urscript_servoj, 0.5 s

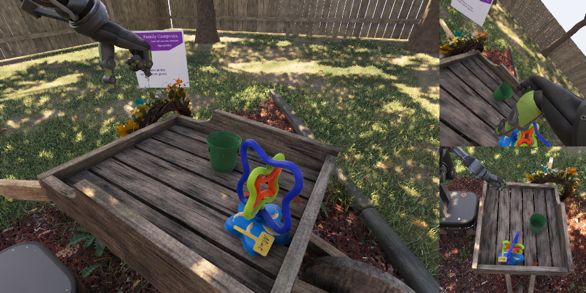R joints 169 -19 -33 110 54 -47 -54, 484 -249 789, 0 0 -100, 100 0 0, 59, tips 16 -1 113, 17 98 109, 6 50 71, -12 46 64, -26 44 58. Torso joints 436. Camera 171 -689 939, 69 46 -56, 54 -84 -3
servoj([2.9580, -0.3358, -0.5754, 1.9159, 0.9366, -0.8166, -0.9504])
rq_move(75)
set_thumb([0.016, -0.001, 0.113])
set_index([0.017, 0.098, 0.109])
set_middle([0.006, 0.050, 0.071])
set_ring([-0.012, 0.046, 0.064])
set_little([-0.026, 0.044, 0.058])
set_torso([0.436])

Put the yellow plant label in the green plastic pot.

servoj([2.8221, -0.2069, -0.6106, 2.0275, 1.0937, -0.5035, -0.9458])
rq_move(177)
set_thumb([0.019, 0.021, 0.098])
set_index([0.020, 0.073, 0.098])
